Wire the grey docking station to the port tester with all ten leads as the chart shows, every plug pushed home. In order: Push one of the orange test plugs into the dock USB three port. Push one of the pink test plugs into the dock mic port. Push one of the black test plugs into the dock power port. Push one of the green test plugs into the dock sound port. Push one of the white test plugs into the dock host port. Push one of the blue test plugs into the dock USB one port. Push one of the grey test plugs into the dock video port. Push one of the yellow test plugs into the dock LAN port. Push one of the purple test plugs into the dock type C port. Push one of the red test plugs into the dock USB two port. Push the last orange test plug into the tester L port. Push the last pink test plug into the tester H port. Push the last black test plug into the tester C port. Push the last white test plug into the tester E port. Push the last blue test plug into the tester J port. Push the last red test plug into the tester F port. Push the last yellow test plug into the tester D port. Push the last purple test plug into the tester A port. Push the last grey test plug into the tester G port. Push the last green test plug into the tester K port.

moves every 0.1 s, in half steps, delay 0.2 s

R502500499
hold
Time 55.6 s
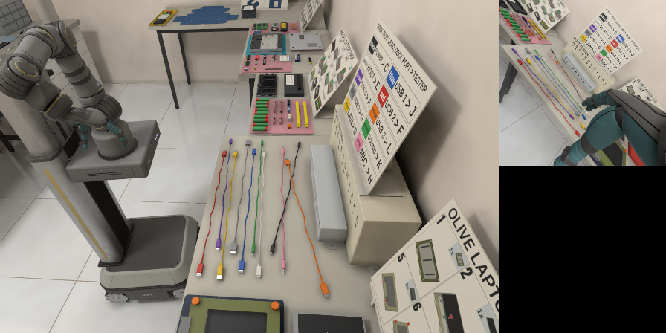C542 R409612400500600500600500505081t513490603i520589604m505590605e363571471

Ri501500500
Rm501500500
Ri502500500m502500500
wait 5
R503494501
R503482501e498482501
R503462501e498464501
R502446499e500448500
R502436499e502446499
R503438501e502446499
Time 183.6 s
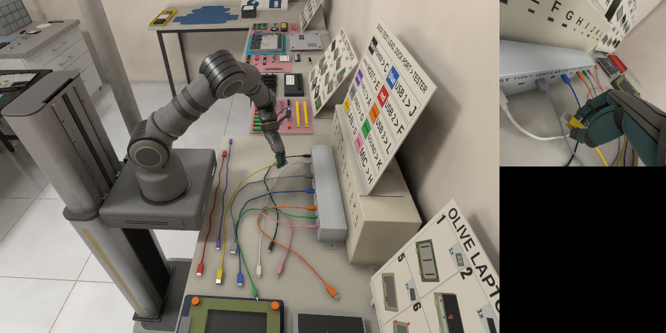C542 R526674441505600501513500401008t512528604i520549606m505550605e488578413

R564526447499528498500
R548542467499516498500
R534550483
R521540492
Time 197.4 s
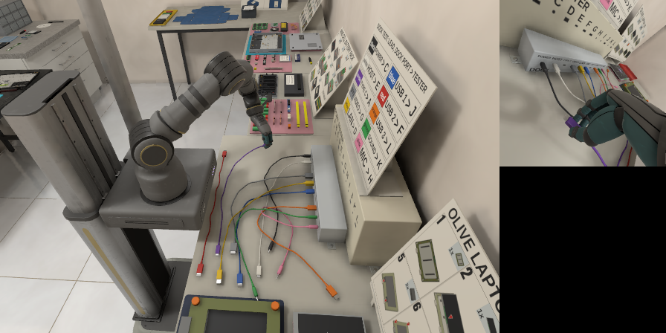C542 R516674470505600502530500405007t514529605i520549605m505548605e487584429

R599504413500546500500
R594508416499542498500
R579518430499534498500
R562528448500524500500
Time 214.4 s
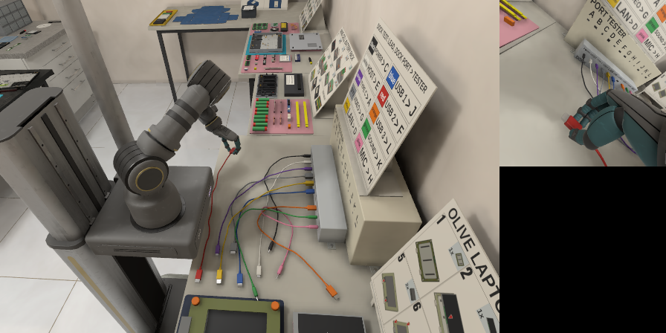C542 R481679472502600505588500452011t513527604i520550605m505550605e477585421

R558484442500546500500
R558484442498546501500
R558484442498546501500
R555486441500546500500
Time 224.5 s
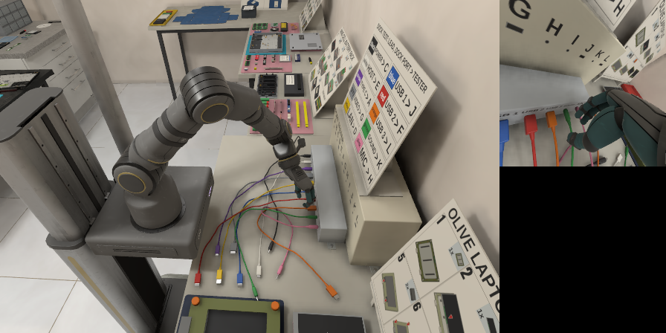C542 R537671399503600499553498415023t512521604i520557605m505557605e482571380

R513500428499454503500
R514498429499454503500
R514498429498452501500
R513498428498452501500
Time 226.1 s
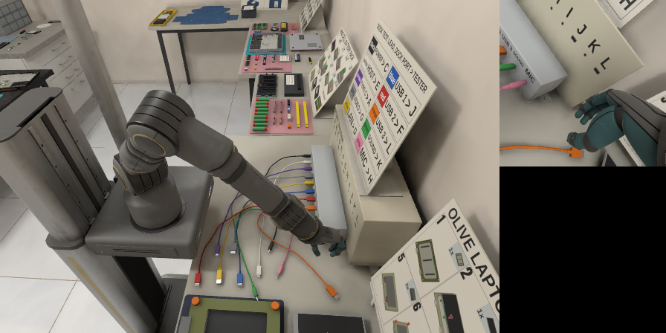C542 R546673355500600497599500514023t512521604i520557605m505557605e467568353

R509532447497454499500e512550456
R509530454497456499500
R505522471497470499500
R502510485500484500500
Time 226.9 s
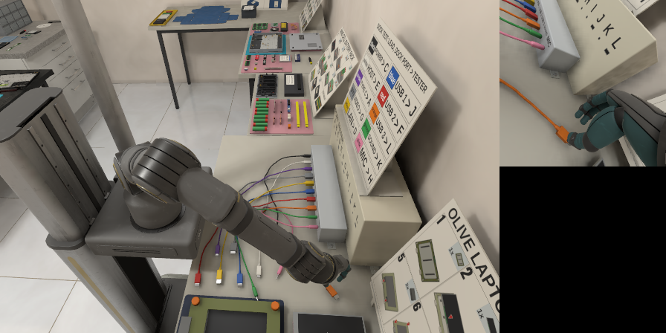C542 R548681342502600496587500550023t512521604i520557605m505557605e469581339

R501500502
R503512501
R506534498499500498500
R506552498
R504562500
R502550499
R502530499
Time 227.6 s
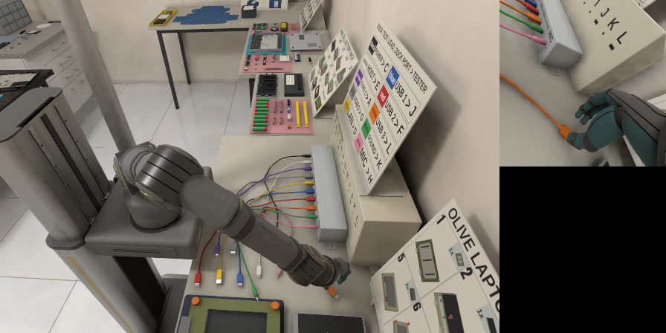C542 R549685342503600496587500550023t512521604i520557605m505557605e470585337

hold
hold
Rt500504500i500496500m500495499
hold
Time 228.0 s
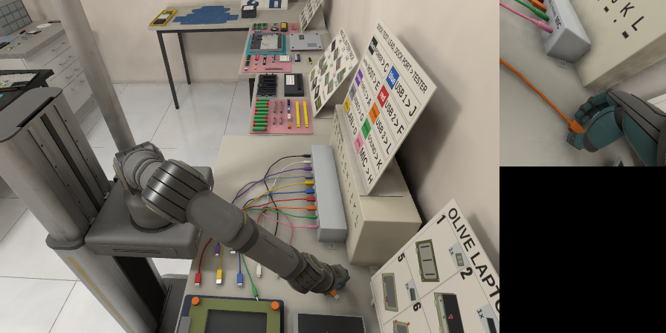C542 R549691341503600496587500550023t513521604i520557605m505557605e471589335

Rt500504500i500496500m500495500
Rt500504500i500495500m500496500
Rt500504500m500496500
Rt500505500i500495500m500495500
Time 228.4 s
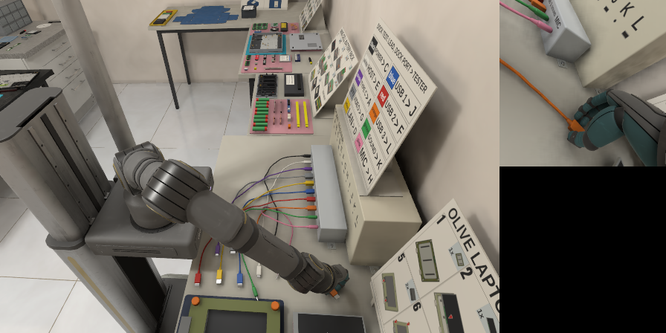C542 R549691341503600496587500550017t513524604i520554605m505552605e471589335

Rt500501500i500495500m500501500
Rt500503500i499499500m500499500
Rt501510497i499497499m500496498
Rt501518494i498494497m500492496
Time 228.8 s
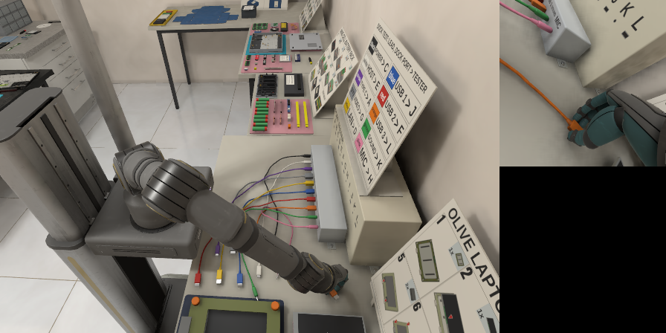C542 R549691341503600496587500550013t513524605i521550606m505550606e471589335

Rt502521492i498492496m499491495
Ri498491497m499491496
Ri499491497
hold
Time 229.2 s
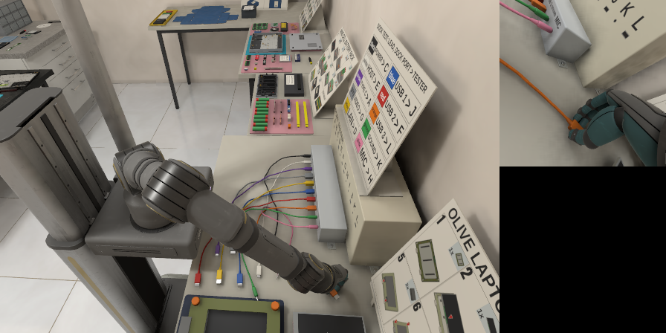C542 R549691341503600496587500550011t513526604i520550605m506549605e471589335

hold
hold
R499476503498496501500
R499448503498492501500
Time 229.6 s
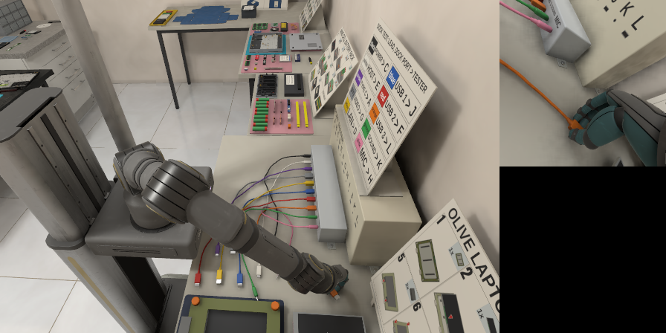C542 R549691341503600496587500550011t513526604i520550605m505550605e471589335

R496422505500490500500
R489416509500488500500
R479420516500478500500
R472428523500468500500
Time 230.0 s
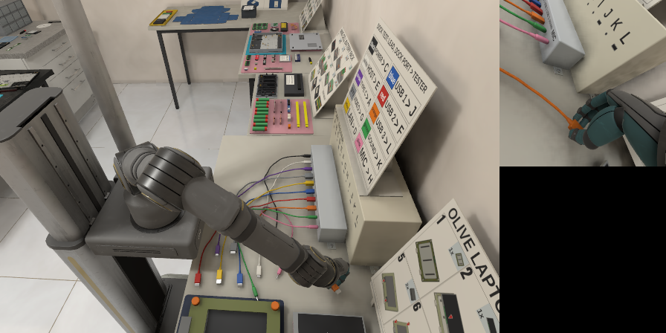C542 R549683342503600495584500554011t513527604i520550605m505550605e470584337

R459432533501458502500
R452434540501454502500
R446434546501454502500
R446436546501454502500
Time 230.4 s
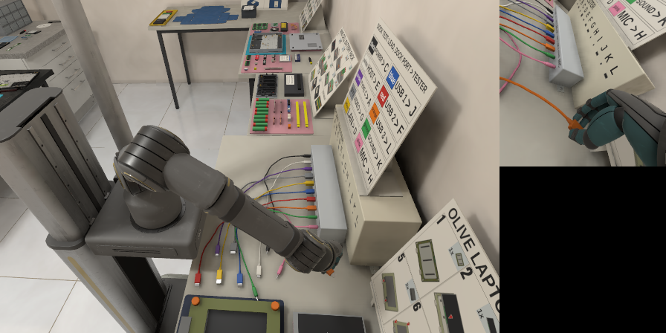C542 R543670346504600496573500569011t513527604i520550605m505550605e465576341

R458442546501452502500
R475450547501452502500
R502462551501452502500
R527470557501452502500
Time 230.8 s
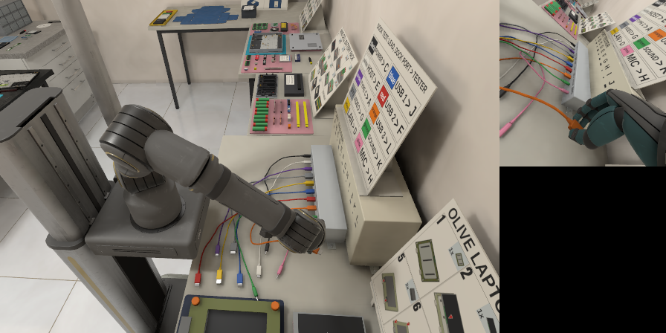C542 R535659354505600497551500586011t513527604i520550605m505550605e459569345

R553484561500452500500
R573496558500454500500
R578510547500462500500
R575518532500472500500
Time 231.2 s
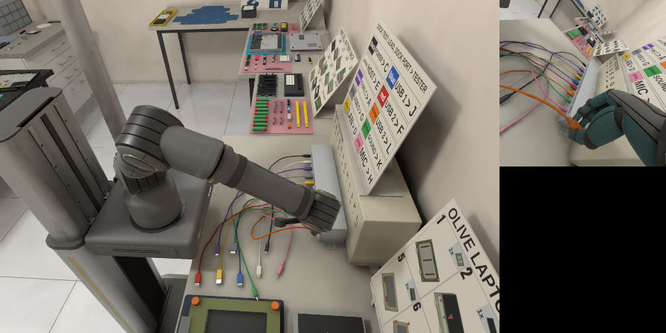C542 R540654364505600498525500597011t513527604i520550605m505550605e464570346

R568526518500484500500
R559528507
R539522501
R519512500
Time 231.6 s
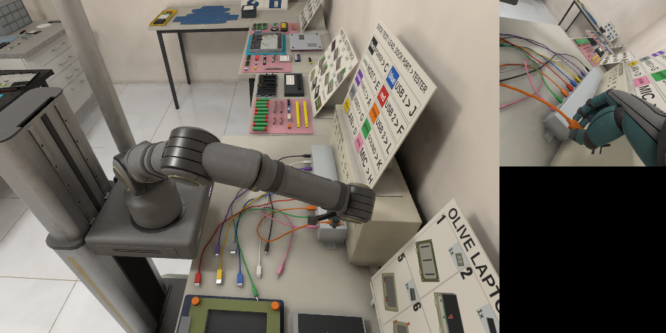C542 R553658369505600499509500600011t513527604i520550605m505550605e477581347

hold
hold
hold
R505498497504488495500
R508500495506478491500
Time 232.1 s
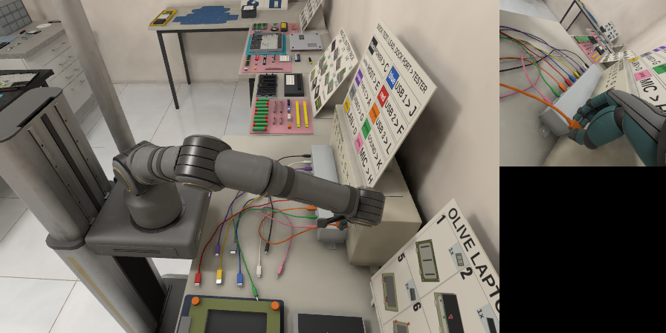C542 R556660369505600499508500600011t513527604i520550605m505550605e482586348

R513500494
R514500496502490496500
R513500499
R512500497
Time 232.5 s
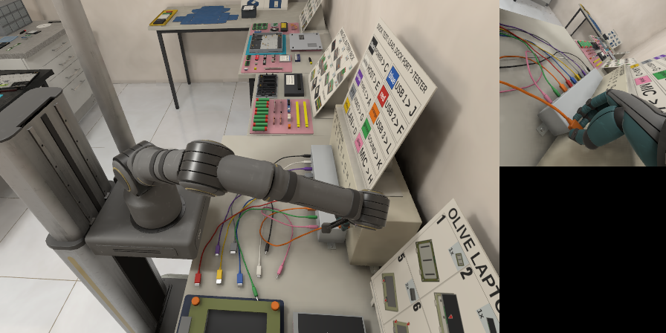C542 R558660369509600503499498600011t513527604i520550605m505550605e484590347

R508500495
R506500491499504498500t501518494i498490496m499490495
R504500495501508497500
R507500500501510497500
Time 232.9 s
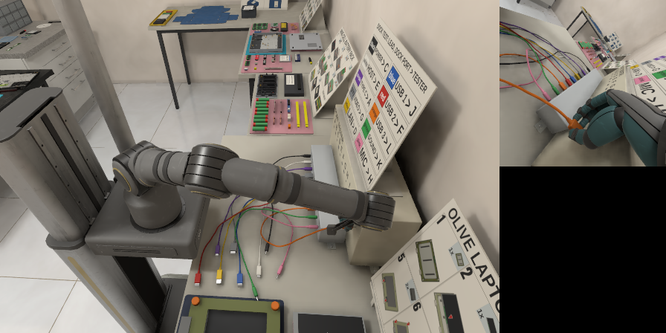C542 R560660369509600503498498600011t513527604i520550605m505550605e485591348

R508502502501512497500
R512502500499510498500
R511502498499508498500
R510500496
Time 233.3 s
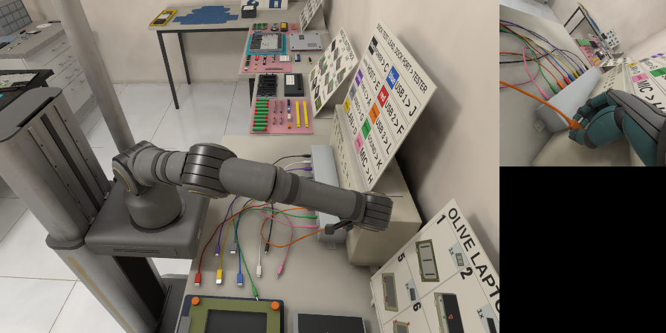C542 R560660369510599503503497600011t513527604i520550605m505550605e484590347

hold
hold
R510498496499500498500t501525489i497486494m500486493
R511498495501498497500t502527488i497485494m500485493
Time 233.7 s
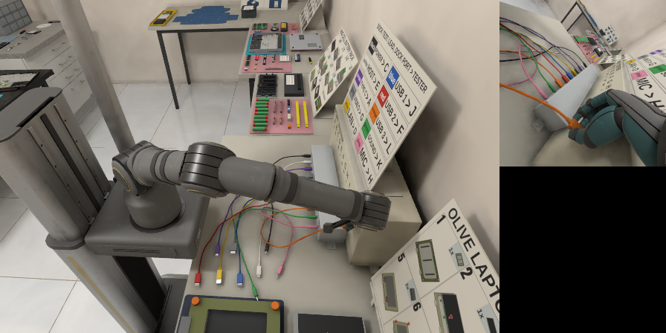C542 R560660369510599502505498600011t513527604i520550605m505550605e484590347

R516500495500498496500
R517500494500496496500t501527488
R518502495
R518502495
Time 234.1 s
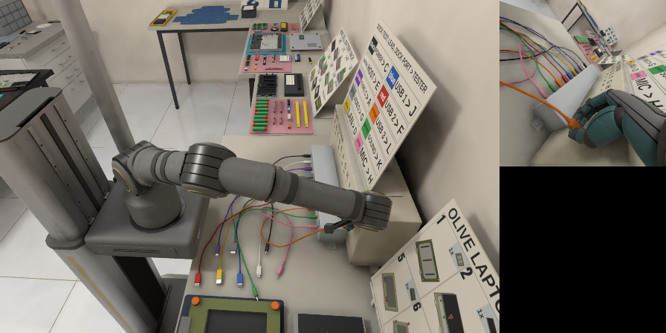C542 R561660369511599502504497600010t514527604i521550605m509550605e484590347

R520502494m495484492
R516502495
R516502495
hold
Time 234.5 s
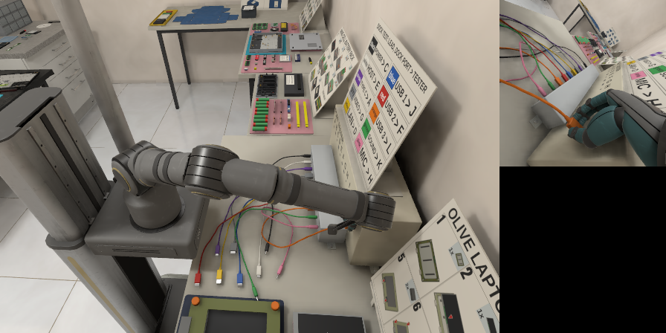C542 R562660369512599502502497600010t515528604i521550605m508550606e485592348

Rt500527487i496485494m500485492
hold
hold
R505500497499508503500
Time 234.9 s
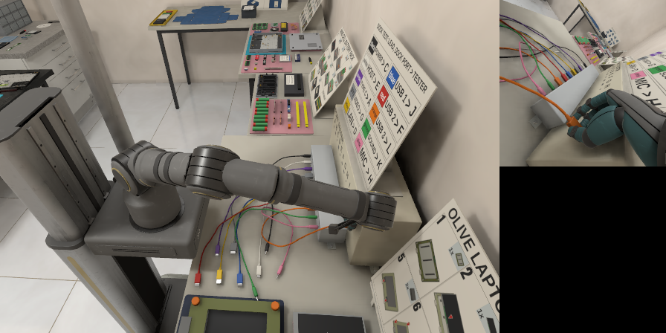C542 R563660369512599502502497600010t517528604i521551606m504550606e486592348

R500500500500514504500t500521492i498488496m501488495
R498500501t500507498i499496499m501496499
R499500498499508503500t501500500i500501500m500501500
Rt501499500i500502500
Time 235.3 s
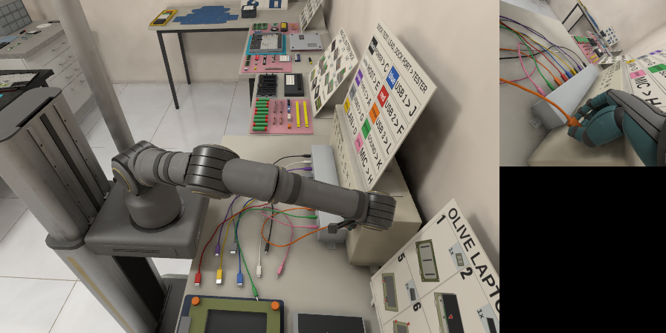C542 R562660369510599502505497600010t516528604i520551606m503550606e485592348

Ri500502500m499501500
Rt501498500i500502500m499502500
Rt500495500i500505500m500505500
Rt498495500i500504500m501506499
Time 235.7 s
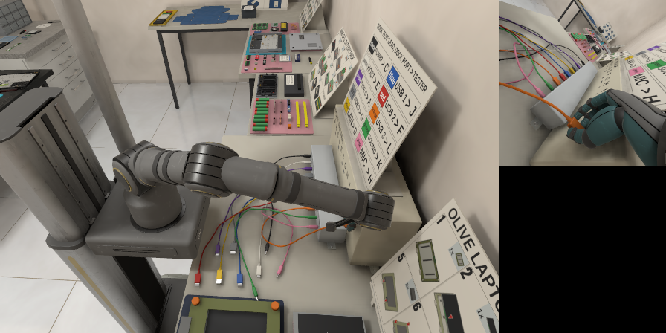C542 R562660369509600501508498600015t516526604i520554606m503553606e485590348

Rt497497500
Rt497499500m501504499
R498496501t498503500i500496499m502498499
R489478502500502500500t499507499i499495499
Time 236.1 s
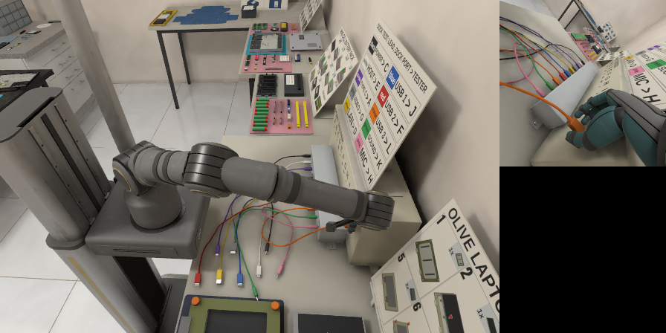C542 R562660369509600501508498600024t514522604i520558606m504558605e485590348

R481456503500506500500t501517495i499491497m500492497
R469450503500518500500t499500500i500499500m500497500
R462456503501530502500t500504499i500498500m500498500
R453468497501540502500t499492502i501503501m500502502
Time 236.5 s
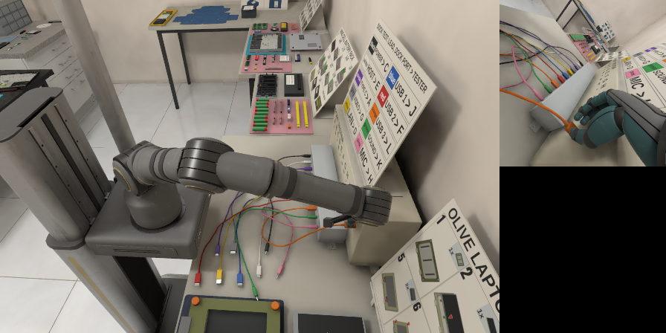C542 R560656369509600501511498599008t514532602i519551604m505553603e483587348

R447474491501544502500m500501501
R450482482501544502500
R457490473501544502500
R462496463501544502500
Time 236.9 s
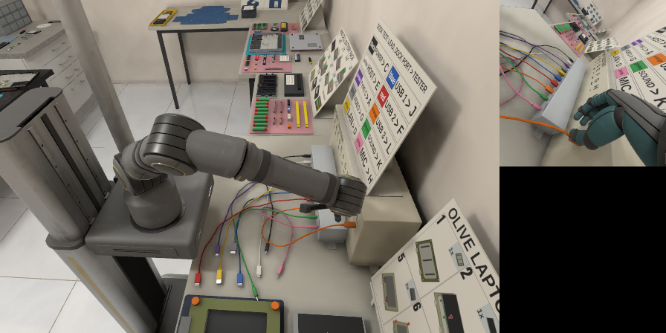C542 R551650368509600499536498593016t513525604i520553605m505554605e469572348

R463500453499544503500
R461502447499544503500
R460504445501544502500
R460504445500544500500
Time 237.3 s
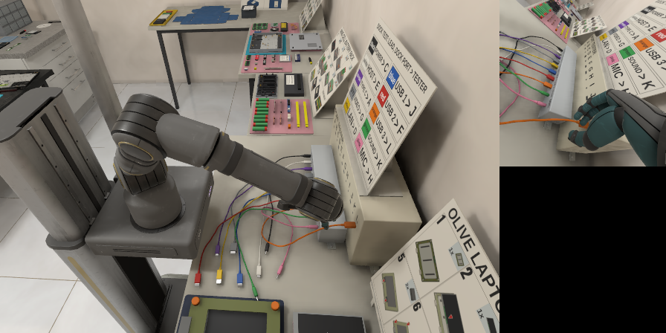C542 R545649362508600497557498582017t512525604i520554605m505554605e462567349

R462504444500544500500
R462504444499544503500
R462504444501544502500
R462504444501546502500
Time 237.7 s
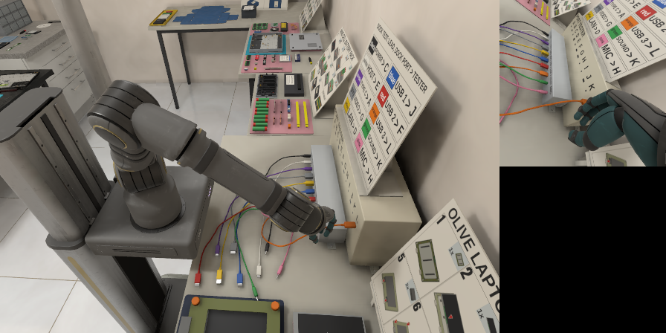C542 R538650352507600496577498564017t512524604i520554605m505554605e454562351

R462504444500544500500
R464504447499542503500
R468504454499536503500
R481502470499524503500
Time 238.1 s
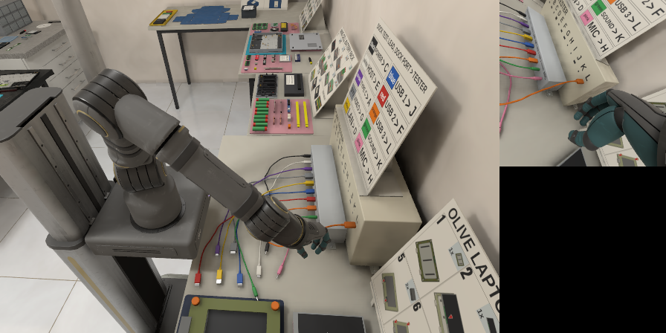C542 R531651341504600495592498539017t512524604i520554605m505554605e448559356

R490500485500512500500
hold
hold
hold
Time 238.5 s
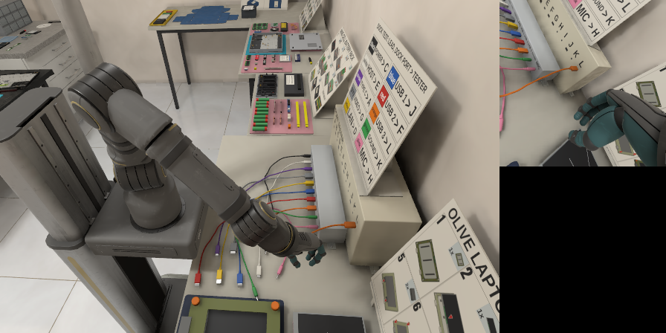C542 R528651338503600494596499529017t512524604i520554605m505554605e446558357

hold
hold
hold
R503502501
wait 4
